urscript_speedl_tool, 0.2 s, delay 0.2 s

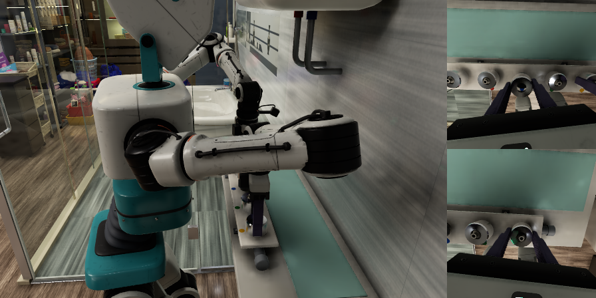R 85 550 722, 1 100 0, -2 0 -100, 57. L 71 501 944, 0 100 0, 24 0 -97, 57. Base. Camera 614, 0 41 91, 100 1 0

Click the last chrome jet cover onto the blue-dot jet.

speedl(in_tool([0.005, -0.001, -0.005, 0.00, 0.03, 0.02]), a=5) # right
rq_move(161) # right
speedl(in_tool([0.000, 0.000, 0.000, 0.00, 0.00, 0.00]), a=5) # left
rq_move(162) # left
set_base([0.000, 0.000, 0.00])
